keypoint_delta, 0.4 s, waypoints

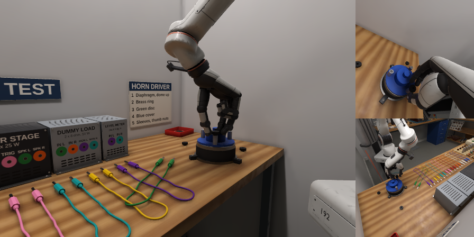R 124 125 633, 0 100 -1, 90 0 44, 31, tips 21 40 176, 34 92 178, 9 93 178, -14 57 90, -31 57 81. Base. Camera 1038, 0 14 99, 100 0 0

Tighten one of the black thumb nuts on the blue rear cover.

R500499498532500470469500532t500500500i500500500m500500500r500500503l501499503 B500500500
